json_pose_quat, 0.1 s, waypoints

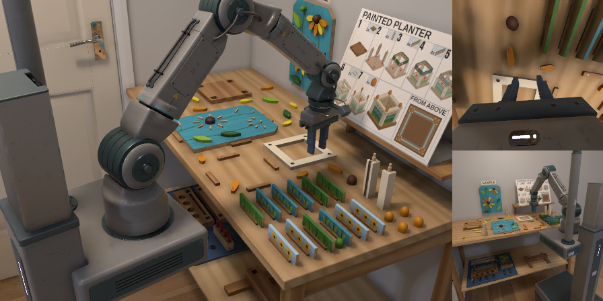R 616 -8 76, 0 0 -100, -100 -8 0, 38. Base. Camera -302 -877 739, 50 72 -48, 82 -57 -1
{"arm": {"position": [0.616, -0.008, 0.076], "rotation": [0.002, -0.735, 0.679, 0.000], "gripper": 0.038}, "base": [0.000, 0.000, 0.000]}

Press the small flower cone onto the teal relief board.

{"arm": {"position": [0.624, -0.040, 0.074], "rotation": [0.002, -0.702, 0.712, -0.004]}}
